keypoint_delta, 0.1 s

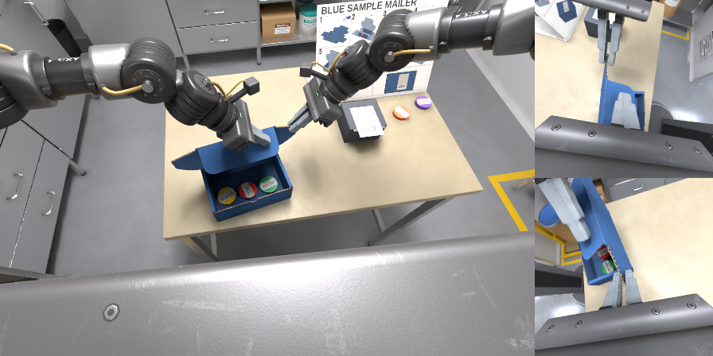R 69 544 428, -60 79 -13, -16 3 99, 8. L -7 517 365, 61 78 12, 19 0 -98, 0. Base. Head -6 63. Camera 1577, 0 89 45, 100 0 0

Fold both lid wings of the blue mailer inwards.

R501498502500500503501500495 L498515504499502495498503504 B500500500
